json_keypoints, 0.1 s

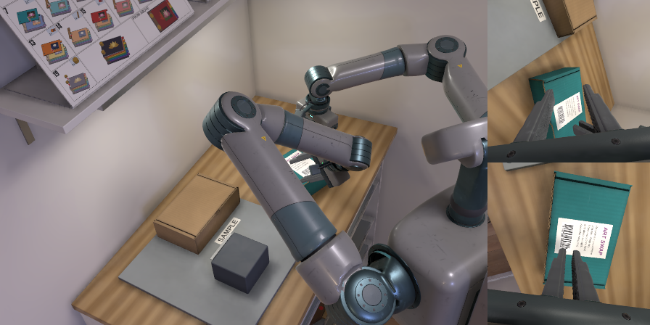R 645 -98 134, 8 2 -100, 99 12 8, 11. L 556 20 183, 74 11 -67, 66 9 74, 50. Base. Camera -317 650 1161, 67 -35 -66, -53 -84 -9
{"right": {"points": [635.8, -100.2, 253.9, 629.6, -100.0, 133.0, 660.5, -96.1, 135.5]}, "left": {"points": [467.7, 6.9, 263.7, 579.2, 22.8, 209.5, 532.6, 16.6, 157.3]}, "base": [0.0, 0.0, 0.000]}

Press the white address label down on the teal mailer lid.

{"right": {"points": [654.0, -147.4, 295.0, 627.6, -150.2, 172.8, 697.1, -141.4, 177.8]}, "left": {"points": [467.9, 6.5, 263.4, 579.4, 22.6, 209.1, 532.8, 16.4, 156.9]}, "base": [0.2, 0.1, 0.000]}
